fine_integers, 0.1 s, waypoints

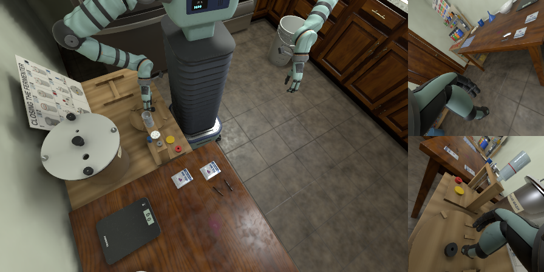R 172 -339 48, 0 0 -100, 92 -40 0, 42, tips 12 12 104, 17 67 105, 3 67 105. L 411 288 223, 0 0 -100, -97 26 0, 32, tips 13 -17 104, 17 -61 105, 3 -62 105. Base. Camera 788 -346 868, -38 23 -90, 38 92 7
17207,-33931,4816,26260,17168,-35,4225,1249,1198,10421,1744,6681,10490,334,6684,10501,41125,28823,22275,19071,-24925,-16,3243,1255,-1671,10439,1749,-6140,10505,328,-6207,10536,0,0,0

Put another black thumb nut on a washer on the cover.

15432,-32989,2816,25908,17717,-154,4206,1116,1190,10370,1780,6695,10489,275,6738,10521,41134,28760,22281,19072,-24923,-19,3279,1253,-1637,10368,1745,-6132,10502,330,-6228,10535,-76,54,-1
